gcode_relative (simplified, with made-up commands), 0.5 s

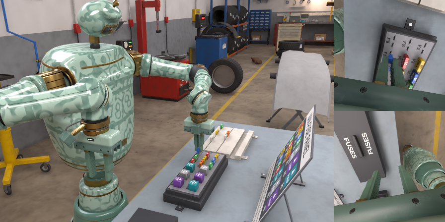R 355 -384 222, -1 0 -100, -100 -7 1, 40. L 437 115 88, 0 1 -100, 100 1 0, 7. Base. Camera 819 -911 618, -43 84 -32, 90 45 -3

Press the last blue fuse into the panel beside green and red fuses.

T2 G91 G1 X1.3 Y-0.3 Z-18.3 A0.0 B0.5 C0.0 S0.3
